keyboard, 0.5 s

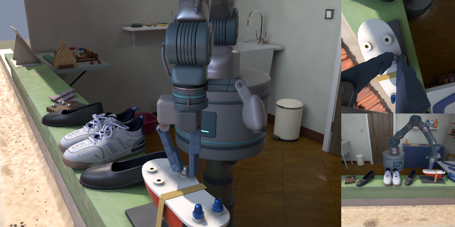R 34 327 608, 1 100 1, 99 0 -13, 12. Base. Camera 470, 0 33 95, 100 1 0

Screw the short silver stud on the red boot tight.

> a6 s5 e63 j1 x3
